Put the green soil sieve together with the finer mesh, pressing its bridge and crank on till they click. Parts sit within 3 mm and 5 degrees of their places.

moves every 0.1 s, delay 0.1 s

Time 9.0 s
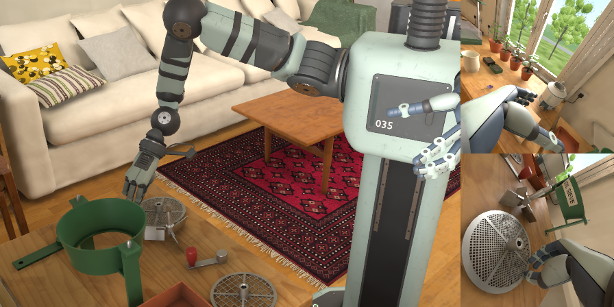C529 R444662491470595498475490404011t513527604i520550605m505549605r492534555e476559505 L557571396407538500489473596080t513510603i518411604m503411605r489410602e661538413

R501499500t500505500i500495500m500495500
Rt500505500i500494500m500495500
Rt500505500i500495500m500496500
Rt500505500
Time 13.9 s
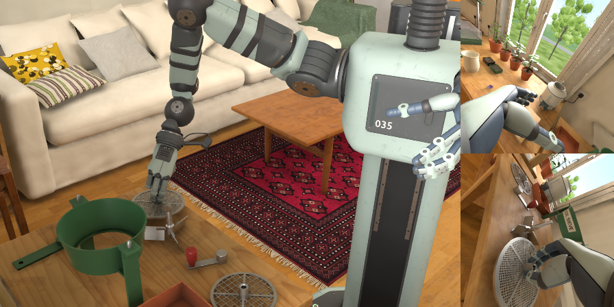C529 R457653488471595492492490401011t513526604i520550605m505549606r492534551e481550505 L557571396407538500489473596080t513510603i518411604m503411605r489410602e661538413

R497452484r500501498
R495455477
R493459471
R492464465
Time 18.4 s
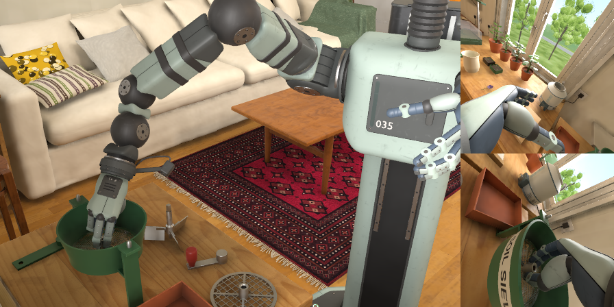C529 R443640427474597496492494401017t512523604i520553605m505553606r492537547e501549464 L557572396407538500489473596080t513510603i518411604m503411605r489410602e661538413

R506466508497498498500t501496500r500499504
R511461517495496496500t501501500i500501500m499500500r500499504
R518467529494495495500t501500500i500501500m500501500r500499504
R525479539494494495500i500501500r500499503e499482524
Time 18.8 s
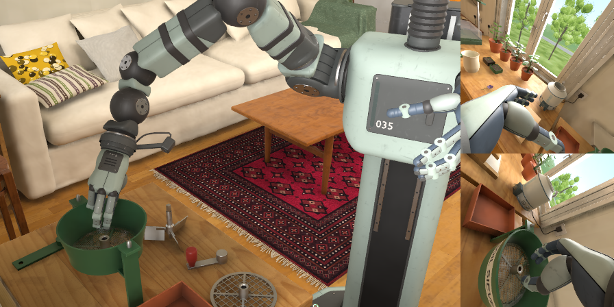C529 R446627431477597491494490401032t512517604i520561605m505562605r492535552e504541470 L557572396407537500489473596080t513510603i518411604m503411605r489410602e661538413

R529494544495494494500t500499500r500499502
R529505545495494494500t500499500i500501500e487492530
R528514543494495495500e480496539
R526520540494495495500e476502542
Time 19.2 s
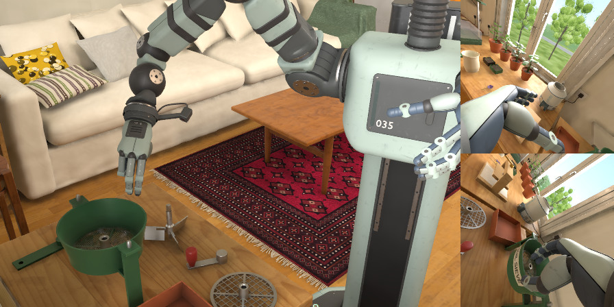C529 R456622446485597483500483401033t513517604i520562605m505563605r492534555e501535482 L557571396407537500489473596080t513510603i518411604m503411605r489410602e661538413

R522524532495495495500e474512533
R516526524496496496500e475517527
R510526515498497497500e478517525
R506522508498497497500e482517518
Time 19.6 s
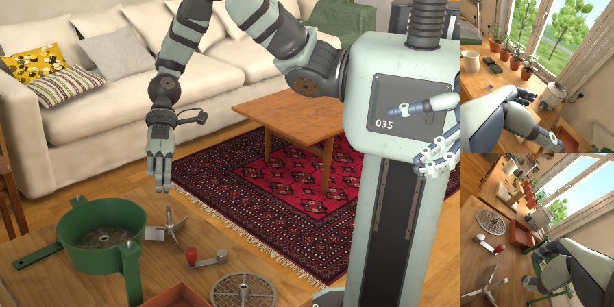C529 R466633462494596473506473404034t513516604i520562605m505563605r492534555e491538498 L557571396407538500489473596080t513510603i518411604m503411605r489410602e661538413

R503515503e488514508
R502510501
hold
hold
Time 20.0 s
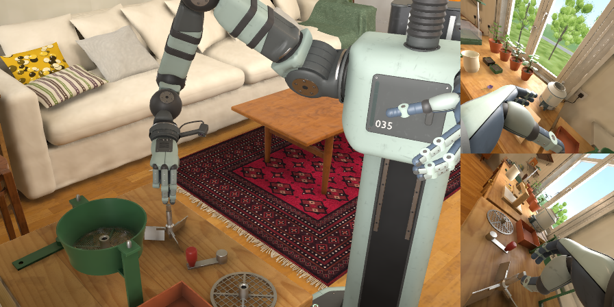C529 R468640464497596471508471405034t513516604i520562605m505563605r492534555e485544503 L557572396407538500489473596080t513510603i518411604m503411605r489410602e661538413

hold
hold
hold
R498508501500500501500t500503500i500497500m500497500
R497517502t500504500i500498500m500498500
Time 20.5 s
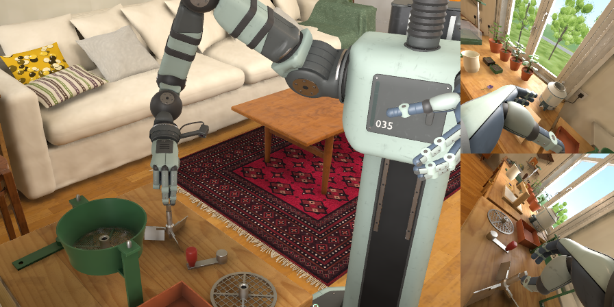C529 R468640464497596471508471405034t513516604i520562605m505563605r492534555e485544503 L557571396407538500489473596080t513510603i518411604m503411605r489410602e661538413

R498521502500501501500t500501500m500499500
R500521501t500503500i500496500m500497500
R501517501t500504500i500495500m500495500
R501512501i500495500m500495500
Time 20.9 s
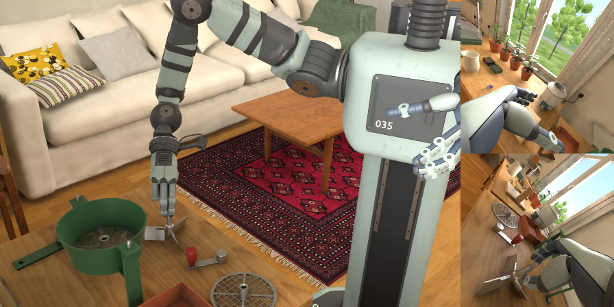C529 R466649464496596471507471404028t513519604i520560605m505560605r492534555e480551504 L557571396407538500489473596080t513510603i518411604m503411605r489410602e661538413

R501506500t500504500i500494500m500495500
Rt500503500i500494500m500495500
Rt500503500i500494500m500495500
Rt500503500i500494500m500495500
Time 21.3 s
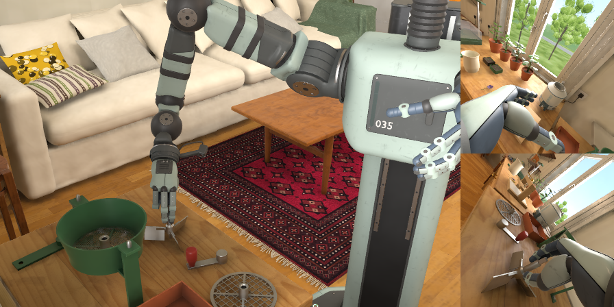C529 R466653464496596471507472404017t513524604i520552606m505554605r492534555e479554505 L557571396407538500489473596080t513510603i518411604m503411605r489410602e661538413

Rt500504500i500494500m500495500
Ri500499499m500495500
Rt499504500m500495500
Rt500499500m500495500
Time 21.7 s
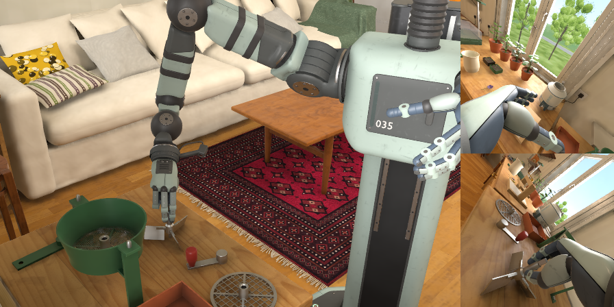C529 R466653464496596471507472404008t513527604i520547606m505548605r492534555e479554505 L557571396407538500489473596080t513510603i518411604m503411605r489410602e661538413

Rt500503499i500497499m500499499
Rt501508498i499493499m499497498r500500498
Ri499495499
R502499501t501509497i499495499m500497498r500500497
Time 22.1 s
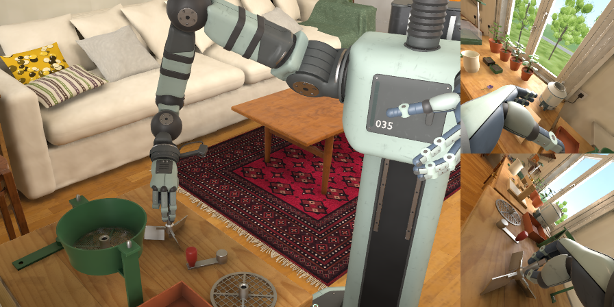C529 R466653464496596471507472404006t513528604i520547605m505546605r492534555e479554505 L557571396407538500489473596080t513510603i518411604m503411605r489410602e661538413

Rt501509497i499495498m500497498
Rt501510497i499494498m500496498r500500498
R501497500i498493498r500500498
R501488500r500500498
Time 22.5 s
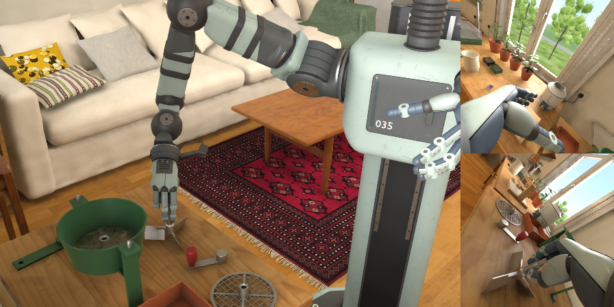C529 R467653465496596471507472404004t513529604i520547605m505545605r492534552e479554505 L557572396407538500489473596080t513510603i518411604m503411605r489410602e661538413

R501476500
R501463499t501511496r500500498
R499453496500499500500t501512496i499493497r500501498
R497448493t501513496i499492497m500496498
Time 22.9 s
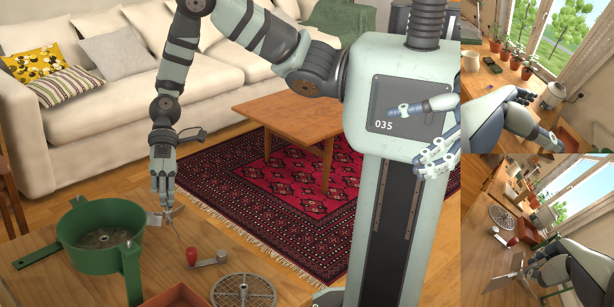C529 R466643464496596471507472404004t513529604i520547606m505545605r492534550e483546503 L557571396407538500489473596080t513510603i518411604m503411605r489410602e661538413

R494448490t502514496m500495498r500501498
R490451485t502514495i498492497
R487452480r500501499
R484456474
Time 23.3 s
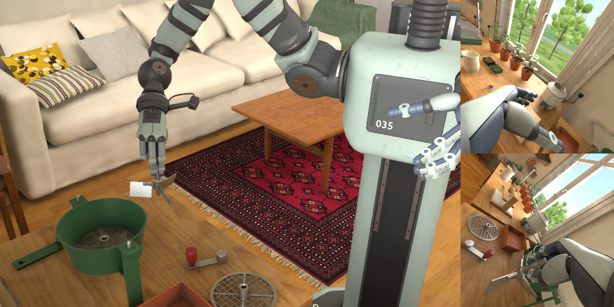C529 R462619458496596471508472404004t513530604i521546606m505545605r492535547e496533501 L557571396407538500489473596080t513510603i518411604m503411605r489410602e661538413

R481462469
R478471464499500500500
R476480462
R475495462
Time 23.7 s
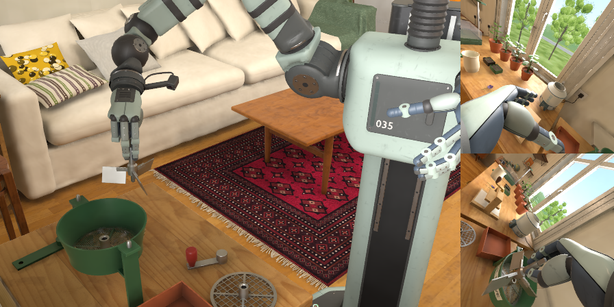C529 R453605444497596471508472404004t513530604i520547606m505545605r492536547e500530499 L557571396407538500489473596080t513510603i518411604m503411605r489410602e661538413

R477508464
R483520473
R489526483
R495524492
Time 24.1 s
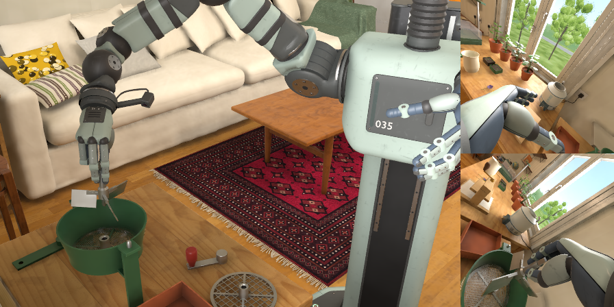C529 R445609431497596471509472404004t513530604i520547606m505545605r492536547e492539493 L557572396407538500489473596080t513510603i518411604m503411605r489410602e661538413

R499519498i498491496
R502513500
R502508501500500501500
hold
